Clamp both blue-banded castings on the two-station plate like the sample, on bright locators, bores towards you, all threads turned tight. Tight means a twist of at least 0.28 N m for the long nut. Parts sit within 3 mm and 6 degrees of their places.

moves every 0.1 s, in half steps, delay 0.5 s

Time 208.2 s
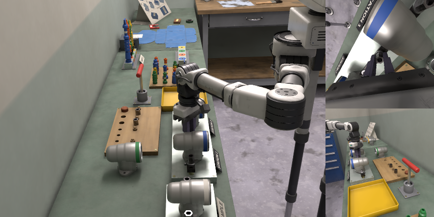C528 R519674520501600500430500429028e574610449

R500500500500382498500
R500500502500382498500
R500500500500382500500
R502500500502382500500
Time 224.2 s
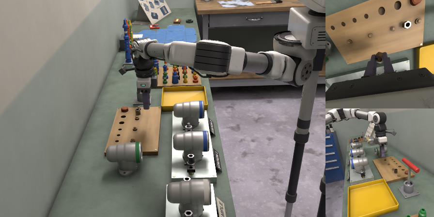C528 R486660556499600500489500599018e538588479

R555566476500446498500e529520473
R525558489500476498500e507520489
R506534497
hold
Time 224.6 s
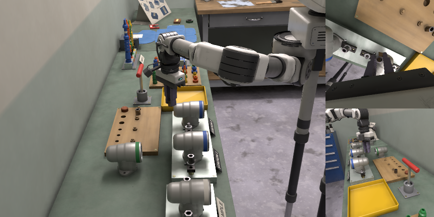C528 R509656546499600500424499565018e553589464

R500502500
R500500500
R500502500
R500506502
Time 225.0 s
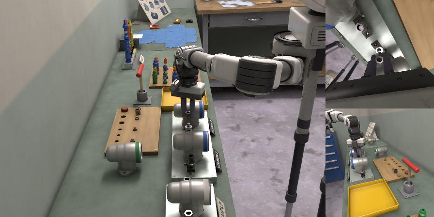C528 R519667541500600500407500537018e557593460

R500514502
R500516502
R500516502
R500510500
R500506500
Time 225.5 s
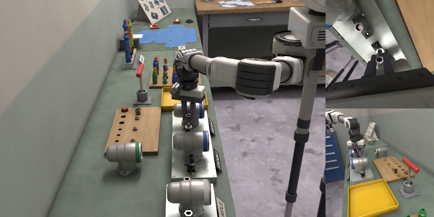C528 R519668541500600500407500537018e557593460

R500506500
R500508500
hold
hold
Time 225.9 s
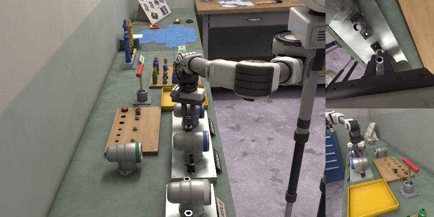C528 R519671542500600500407500537018e556595461

R500502500500546500500
R500502500500592500500
R500502498500614502500
R500502498500616502500
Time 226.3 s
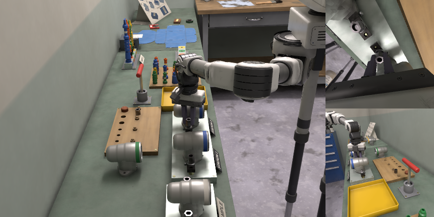C528 R519672541500600500407500537018e556595461

R500502498500616502500
R498502498500618502500
R498502498500618502500
R498502498500618502500e500520496
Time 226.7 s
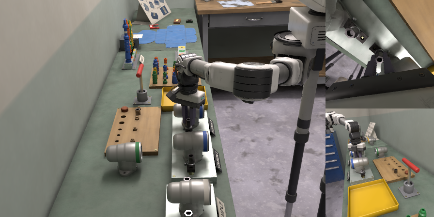C528 R519673541500600500430500571018e556597460

R498502498500616502500
R498502498500616502500
R498502498500618502500
R498502498502618502500
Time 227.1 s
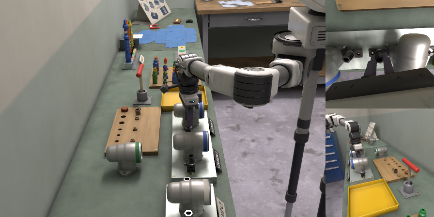C528 R519673541501600500504500600018e555600459

R498502500502618502500
R498502500502616502500
R498502500502616502500
R498502500502618502500
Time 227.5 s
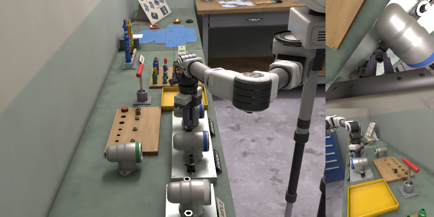C528 R519673541501600500583500557018e555603459

R498502500502618502500
R498502500500618502500
R498502500500616502500
R498502500500616502500e500518498
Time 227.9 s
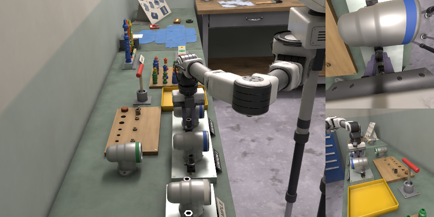C528 R519673541501600500599499488018e555606459

R498502500500618502500
R498502500500618502500
R498502500500618502500
R498502500500616502500
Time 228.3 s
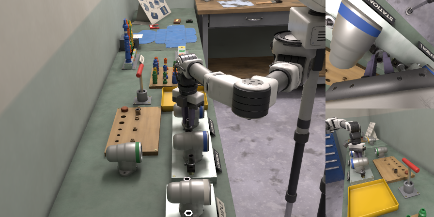C528 R519673541500600500550499413018e555607459

R500502500500616502500
R500502500502610502510
R498502500502572502500
R498502500500530502500
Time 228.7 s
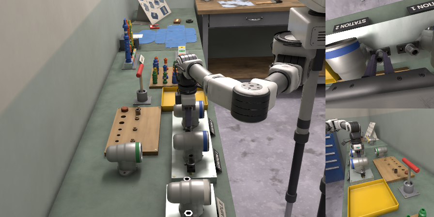C528 R519673541500600500480500402018e554610459

hold
hold
hold
R500500498500492500500
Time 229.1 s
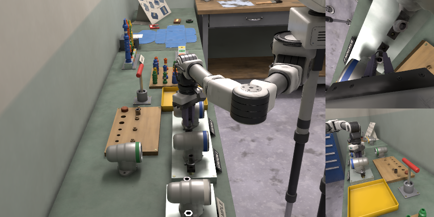C528 R519673542500600500417500444018e554611458

R502500498502452500500
R502500498502406498500
R502500498500382498500e500500500
R500500500500378498500
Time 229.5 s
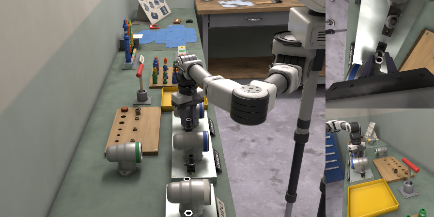C528 R519673542500600500414500449028e554611458

R500500500500378500500
R500500500500378500500
R500500500500378500500
R498500500500378500500
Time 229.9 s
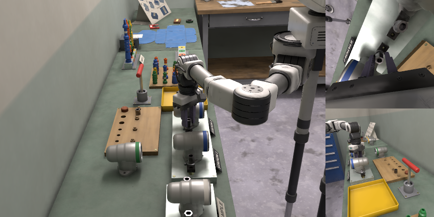C528 R519673541500600500453500412028e555611458

R500500500502376500500
R500500500502376498500
R500500500502378498500e502496500
R500500500500378498500
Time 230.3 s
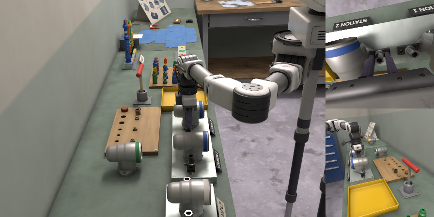C528 R519673541500600500537500407028e555609458

R500500500500378500500
R500500500500378500500
R500500500500378500500e500490502
R500500500500376498500
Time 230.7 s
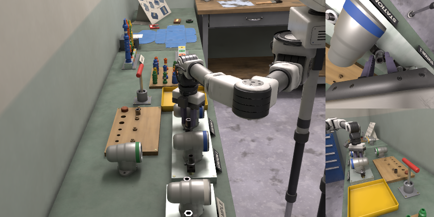C528 R519673541500600500591500458028e555607458

R500500500500376500500
R500500500500378500500
R500500502502378500500e502490500
R500500502502378500500
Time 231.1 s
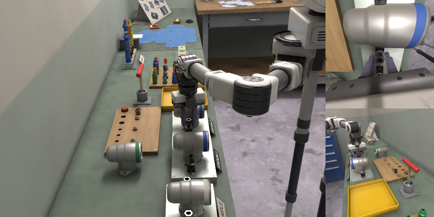C528 R519673541500600500591500543028e555604459

R500500500500378498500
R500500500500378498500
R500500500500376500500e502486502
R500500500500384500472
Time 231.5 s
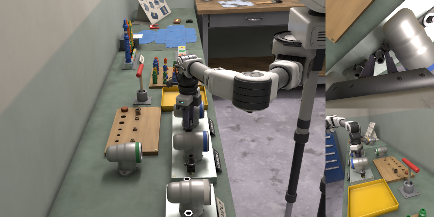C528 R519673541500600500525500597028e555601459

R500500500500426500500
R500500500500470500500
hold
hold
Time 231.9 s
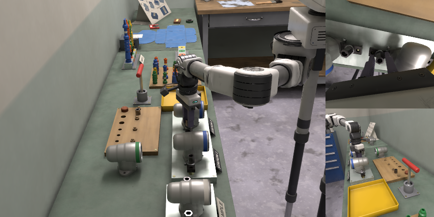C528 R519673541500600500442500582028e555598460

hold
R500500500500550500500
R500500500500598500500
R500500500500622500500
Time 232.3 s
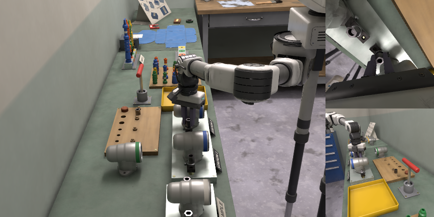C528 R519673541500600500413500549018e556597460

R500500500500622500500
R500500500500622502500
R500500500500622502500
R500500500500622502500
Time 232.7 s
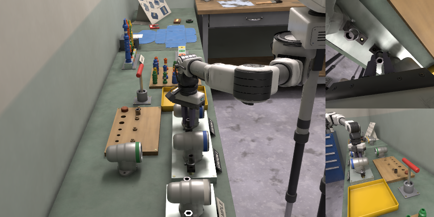C528 R519673541500600500433500574018e555598460

R500500500500624502500
R500500498500624502500e500520496
R500500498500622502500
R500500498500622502500
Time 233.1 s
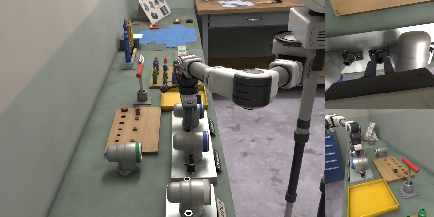C528 R519673541500600500514500599018e555601459

R500500498500622502500
R498500498500624502500
R498500498500624502500
R498500498502622502500
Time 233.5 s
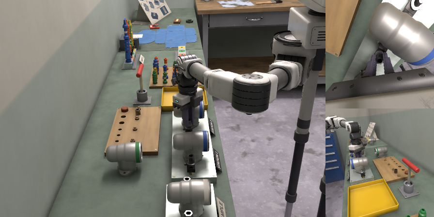C528 R519673541501600500590500543018e555604459

R498500498502622502500
R498500498500622502500
R498500498500622502500e502516496
R498500498502622502500
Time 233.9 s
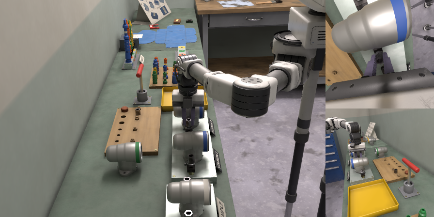C528 R519673541501600499595499468018e554606459

R496500498502622502500
R496500498500624502500
R496500500500624502500
R496500500502622502500
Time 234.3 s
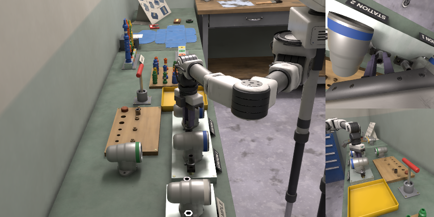C528 R519674541501600500537499407018e555609459

R498498500502614502510
R498498500502574502500
R498498500502530502500
hold
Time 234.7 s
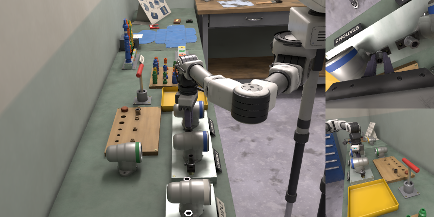C528 R519674541501600500452500412018e555611458

R500502500500492500500
R500502500500450500500
R500500500500406500500e500498500
R500500500500384500500
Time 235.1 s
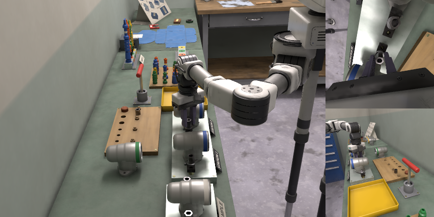C528 R519673541500600500414500450028e555611458

R500500500502378498500
R500500500502378498500
R500500500500378498500e500496498
R500500500500378500500
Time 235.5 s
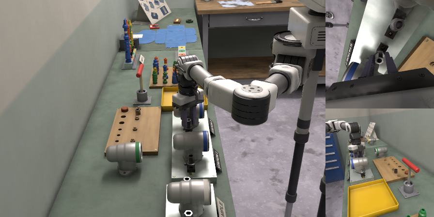C528 R519674541500600500434500424028e555611458

R500500500500376500500
R500500500500376500500
R500500500500378498500
R500500500502378498500
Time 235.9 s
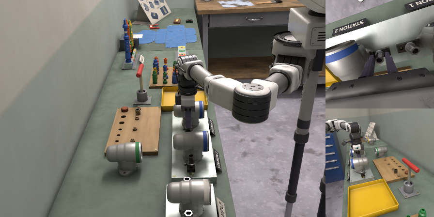C528 R519674541500600500515500401028e555610458

R500500500502378500500e502492502
R500500500500378500500
R500500500500378500500
R500500500500376498500e500494500
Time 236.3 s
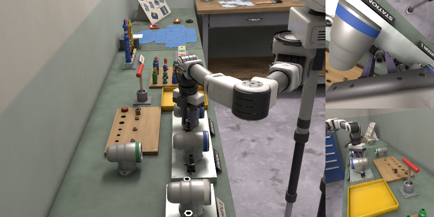C528 R519674541500600500585500448028e555607458

R502500500502376498500
R500500502500378500500
R500500500500378500500
R500500500500378500500
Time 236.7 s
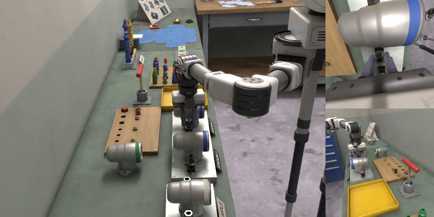C528 R519674541500600500591500542028e555605459

R500500500500378500500
R500500500500378500500e500490502
R500500500500376498500
R500500500502376498500
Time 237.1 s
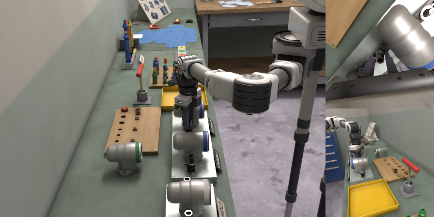C528 R519674541500600500536500593028e555603459

R500500500500386500472
R500500500500426500500
hold
hold
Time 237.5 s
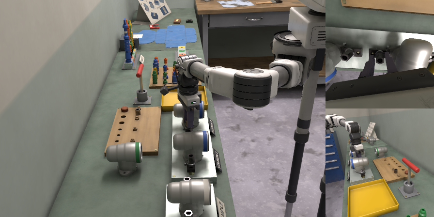C528 R519674541500600500452500588028e555600460

R500500500500500500500
hold
hold
hold
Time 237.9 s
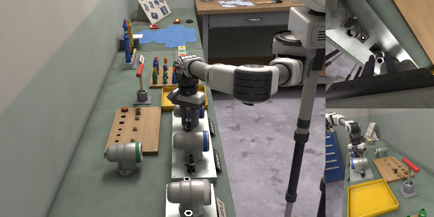C528 R519674541500600500413500550028e555597460

R500500500500548500500
R500500500500596502500
R500500500500620502500
R500500500500622502500e501522494
R500500500500624502500
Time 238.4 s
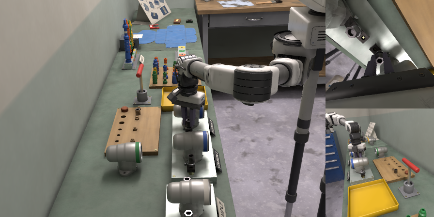C528 R519674541500600500413500550018e555597460

R500500500500624502500
R500498500500622502500
R500498500500622502500
R500498498502622502500
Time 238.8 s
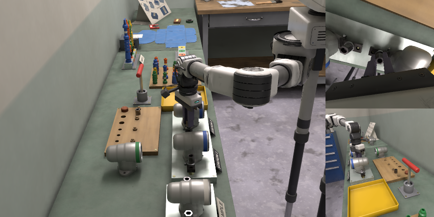C528 R519674541501600500471500596018e555600460

R500498498502622502500
R500498498502622502500
R500498498502622502500
R498498498502622502500
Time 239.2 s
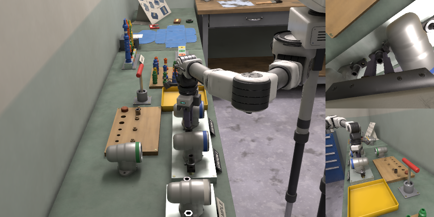C528 R519674541501600500555500584018e555603459

R498498498502624502500
R498498498502624502500
R498498498500622502500e502516496
R498498498500622502500
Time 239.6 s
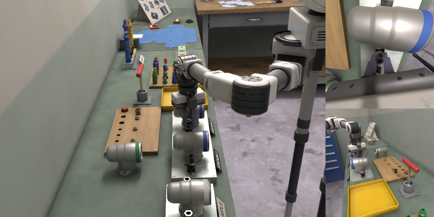C528 R519674541501600500599500512018e555605459

R498498498500622502500
R498498498500622502500
R498498498500622502500
R496498498500622502500
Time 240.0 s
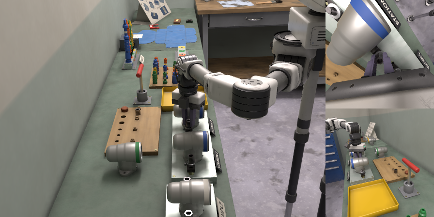C528 R519674541500600500565499424018e555608459

R496498500500622502500
R498498500502622502500
R498498500502614502510
R498498500500574502500
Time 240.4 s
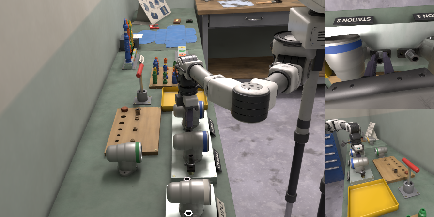C528 R519674541500600500494500400018e555610458

R498498500502530502500
hold
hold
hold
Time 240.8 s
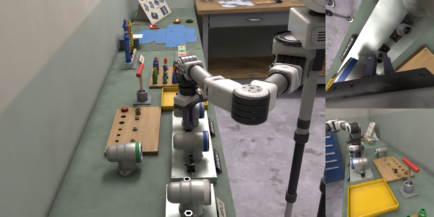C528 R519674541500600500421500438018e555611458

R500500500500492500500
R500500500500452498500
R500500500500408498500e498500502
R500500500500382500500
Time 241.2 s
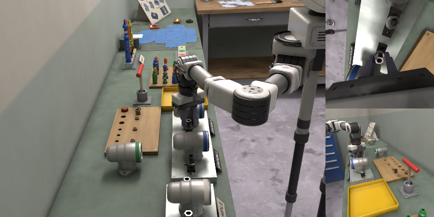C528 R519674541500600500414500450028e555611458

R500500500500378500500
R500500500500378498500
R500500500500378498500
R500500500500376500500e500496500
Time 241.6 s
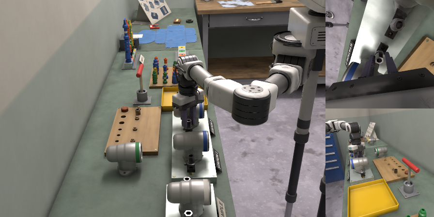C528 R519674541500600500434500425028e555611458

R500500500500376500500
R500500500502378500500
R500500500502378500500
R500500500500378500500
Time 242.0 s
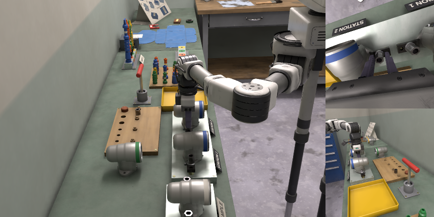C528 R519674541500600500515500401028e555609458

R500500500500378498500e500492500
R500500500500378498500
R500500500502376500500
R500500500500376500500
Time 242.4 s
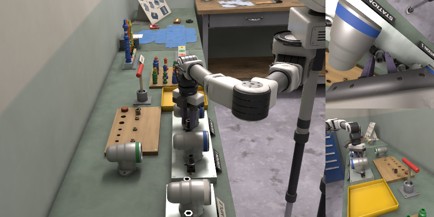C528 R519674541500600500586500448028e555608458

R500500500500378500500e500494500
R500500500500378500500
R500500500502378500500
R500500500502378498500
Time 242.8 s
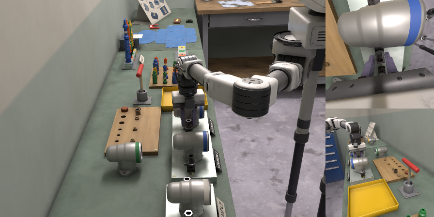C528 R519674541500600500590500543028e555605459

R500500500500378498500
R500500502500376500500
R500500500500376500500e502486502
R502500500500378500500
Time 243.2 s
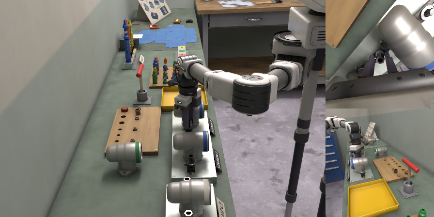C528 R519674541500600500536500593028e555603459

R500500500500386498472
R500500500500426500500
R500500500500470500500
hold
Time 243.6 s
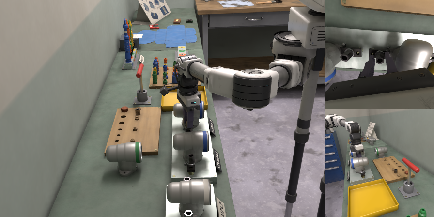C528 R519674541500600500442500582028e555600460

hold
hold
hold
hold
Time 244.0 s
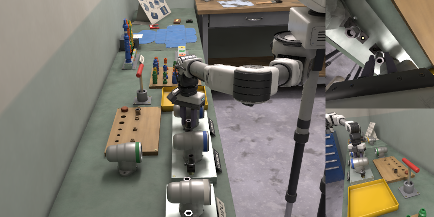C528 R519674541500600500413500549028e555598460

R500500500500548500500e501514494
R500500500500596500500
R500500500500620500500
R500500500500622502500
R500500500500624502500
R500500500500624502500
